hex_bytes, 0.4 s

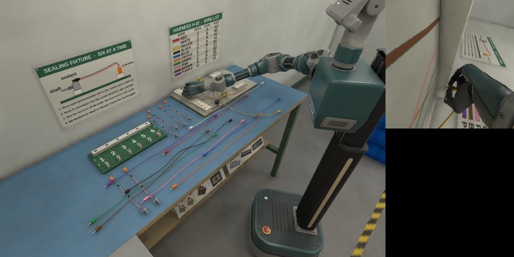R -54 763 1229, -65 43 63, -74 -15 -66, 1, tips 17 35 107, 18 57 110, 7 45 63, -11 43 56, -23 42 51. Base. Camera 1608, -1 65 76, 100 1 0

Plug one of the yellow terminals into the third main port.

71A80A76F8368E577CE767FE7D08067FD85B7F58007F38388027EC8298017E7817800800800
